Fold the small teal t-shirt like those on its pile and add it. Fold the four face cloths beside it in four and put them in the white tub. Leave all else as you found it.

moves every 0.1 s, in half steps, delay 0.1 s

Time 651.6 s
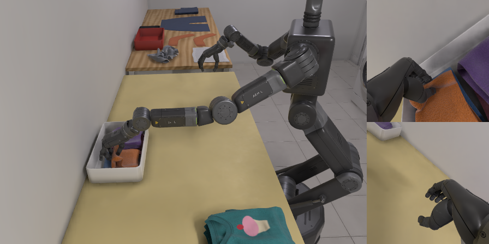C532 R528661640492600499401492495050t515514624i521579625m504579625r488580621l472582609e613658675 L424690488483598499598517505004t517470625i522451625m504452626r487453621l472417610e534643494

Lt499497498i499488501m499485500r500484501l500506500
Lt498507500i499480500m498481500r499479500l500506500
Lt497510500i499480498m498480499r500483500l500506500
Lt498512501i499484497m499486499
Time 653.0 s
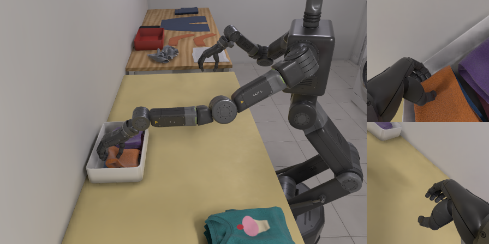C532 R528661640492600499401492495050t515514624i521579625m504579625r488580621l472582609e613658675 L423688488483598499598517506034t515478624i521428626m504429625r488428622l472426610e533642494

L504436502500500503500
L511430501
L518430500500500503500
L533432501
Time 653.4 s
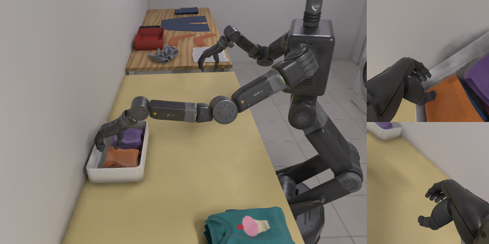C532 R528661640492600499401492495050t515514624i521579625m504579625r488580621l472582609e613658675 L423676488481598499598519506034t515478624i521428626m504429625r488428622l472426610e533641492

L548436504500500503500
L559444505
L566454504
L566468504500502500500
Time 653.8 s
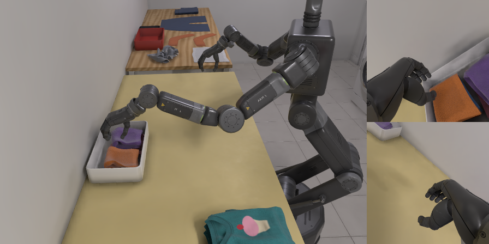C532 R528661640492600499401492495050t515514624i521579625m504579625r488580621l472582609e613658675 L432665488479598499598521506034t515478624i521428626m504429625r488428622l472426610e539647487

L565480505
L564486504501500502500
L564488504
L566488504
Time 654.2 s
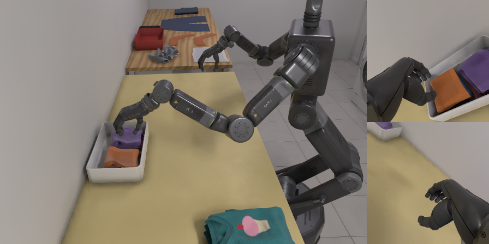C532 R528661640492600499401492495050t515514624i521579625m504579625r488580621l472582609e613658675 L445661489478598499597522505034t515478624i521428626m504429625r488428622l472426610e547654481

L569488504500500500500
L572488504
L575490504
L578492505500500500500
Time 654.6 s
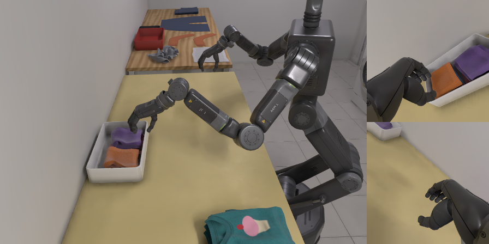C532 R528661640492600499401492495050t515514624i521579625m504579625r488580621l472582609e613658675 L459659490478597499597522506034t515478624i521428626m504429625r488428622l472426610e555660476

L579494506
L580494505500500503500
L580494505
L575496504
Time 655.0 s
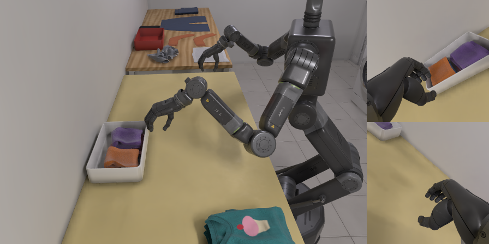C532 R528661640492600499401492495050t515514624i521579625m504579625r488580621l472582609e613658675 L474658491476597499597524506034t515478624i521428626m504429625r488428622l472426610e565665472

L568496505
L555498506
L541498505
L523498502
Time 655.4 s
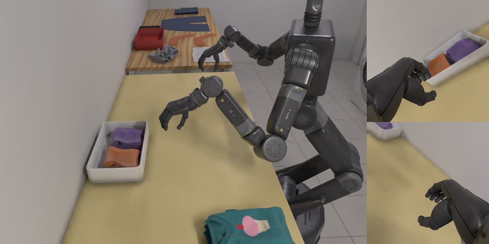C532 R528661640491600499401491495050t515514624i521579625m504579625r488580621l472582609e613658675 L487657492476597499597524506034t515478624i521428626m504429625r488428622l472426610e574669470

L508498501
hold
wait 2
R503496500t500497500i500503500m500502500r500503500l500502500 L511498509t500503500i500498500m500497501r500497500l500497500
R504494502t500492500i500508500m500508500r500508500l500508500 L523496517t500509500i500492500m500491501r500492500l500491500
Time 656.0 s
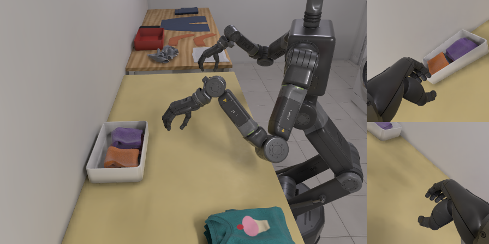C532 R528661640491600499401491495050t515514624i521579625m504579625r488580621l472582609e613658675 L489657492476597499597524506034t515478624i521428626m504429625r488428622l472426610e576669469

R507492502t500487500i500513500m500513500r500513500l501509499 L533494527t500514500i500487500m500486500r500487500l500486500
R510492502t500483500i500516500m500517500r500514500l501511497 L540494532500502497500t500517500i500483500m500483500r500483500l501487499
R510492502500500503500i500512500m500513500r500511500l500509496 L544494536t500518500i500482500m500482500r500483500l501488497
R510492502t500492500i500507500r500508500 L548494538t500516500i500485500m500485500r500485499l501489496
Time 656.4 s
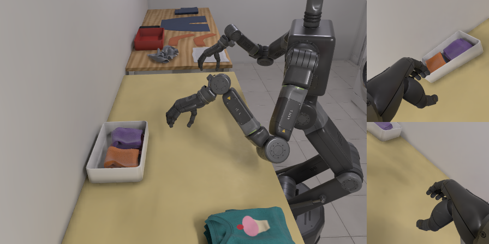C532 R529660640491600499401491495074t515502625i521592626m504592625r488592621l473591609e613658676 L494657496477597499597524505059t515490624i521416626m504416625r488415622l472412610e577670470

R510492502l499505498 L548492538l500492497
R510490502 L547494536500500497500l499493497
R508492501 L543494535
R506492500l500502499 L536494530500500497500
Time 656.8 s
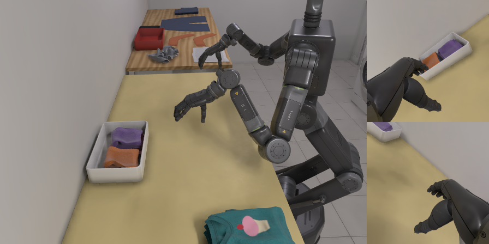C532 R531659640490600499401490495090t515494624i521599625m504599625r488600621l472598606e615657676 L504656503477597499597523505090t515506624i521401626m504401626r487401621l473402606e579672472

R506494500 L528496523
R504494502500500503500 L523496517
L513498510
hold
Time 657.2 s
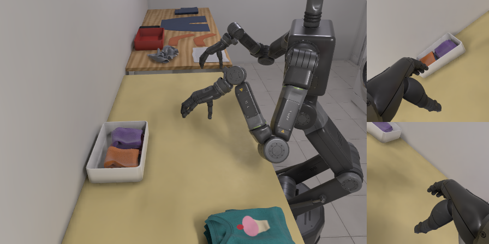C532 R532658640490599499401490495090t515494624i521599625m504599625r488600621l472599605e615657677 L510655508478598499598522505090t515506624i521401626m504401625r487400621l472401605e579673473

hold
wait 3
L498498501
hold
hold
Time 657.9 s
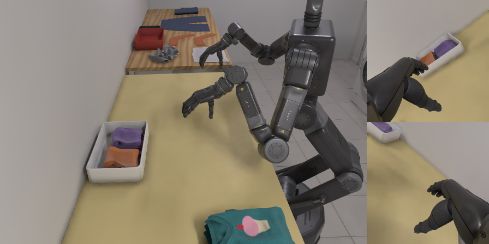C532 R532658640489599499401489495090t515494624i521599625m504599625r488600621l472600605e615657677 L510655509479598499598521505090t515506624i521401626m504401625r487400621l472401605e578673473

hold
hold
hold
hold
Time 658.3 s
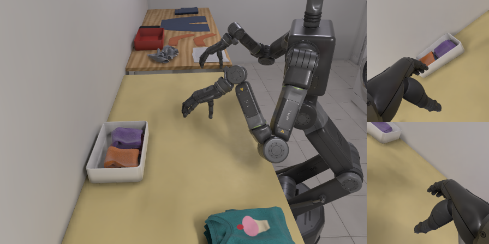C532 R532658640489599499401489495090t515494624i521599625m504599625r488600621l472600605e615657677 L510655509479598499598521505090t515506624i521401626m504401625r487400621l472401605e578673473

hold
hold
hold
hold
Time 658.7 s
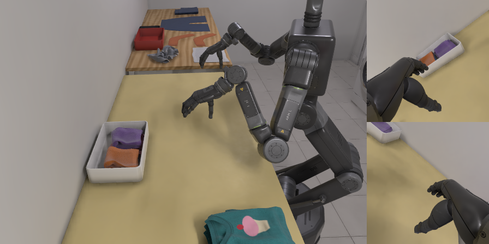C532 R532658640489599499401489495090t515494624i521599625m504599625r488600621l472600605e615657677 L510655509479598499598521505090t515506624i521401626m504401625r487400621l472401605e578673473

done
